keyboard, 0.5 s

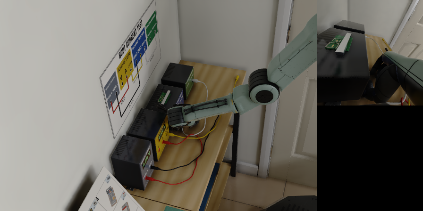R -13 1390 1306, -24 94 24, 70 0 72, 10, tips 22 36 128, 23 77 130, 8 52 89, -13 48 79. Base. Camera 1389, -6 70 72, 100 8 0

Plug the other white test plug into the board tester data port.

> d23 r1 w50 k1 e3 l1
